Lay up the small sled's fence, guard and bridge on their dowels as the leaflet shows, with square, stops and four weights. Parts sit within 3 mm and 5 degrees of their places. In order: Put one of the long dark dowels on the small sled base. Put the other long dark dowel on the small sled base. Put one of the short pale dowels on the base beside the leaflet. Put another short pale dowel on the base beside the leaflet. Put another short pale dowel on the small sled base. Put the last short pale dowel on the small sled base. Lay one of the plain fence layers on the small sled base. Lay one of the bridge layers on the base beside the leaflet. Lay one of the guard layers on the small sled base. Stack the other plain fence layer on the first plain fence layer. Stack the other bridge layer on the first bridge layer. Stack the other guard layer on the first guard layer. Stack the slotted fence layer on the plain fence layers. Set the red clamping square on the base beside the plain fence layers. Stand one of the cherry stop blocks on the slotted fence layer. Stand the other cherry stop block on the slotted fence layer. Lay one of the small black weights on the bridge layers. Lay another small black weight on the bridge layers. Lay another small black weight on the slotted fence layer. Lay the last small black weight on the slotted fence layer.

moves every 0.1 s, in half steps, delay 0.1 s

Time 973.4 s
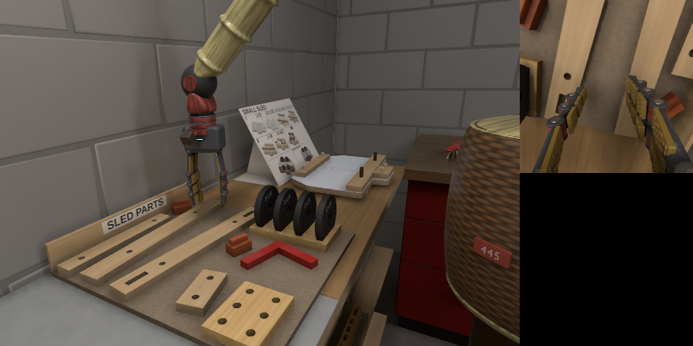C517 R463571444502600500404502529057e539435417

R411502445500524504500
R417502447500524502500
R433500458498520502500
R454500471498512502500
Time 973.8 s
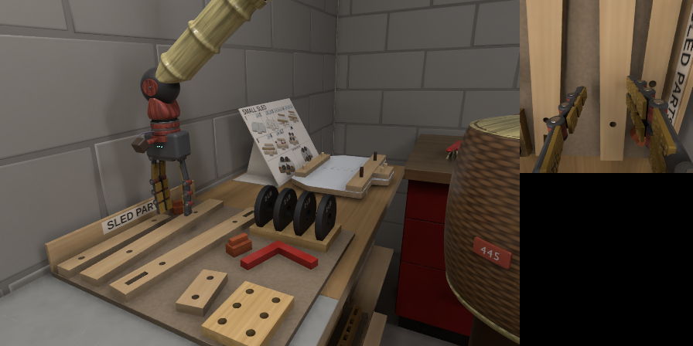C517 R445572433502600500410501545057e531447411

R479496487500506502500
hold
R504496498
hold
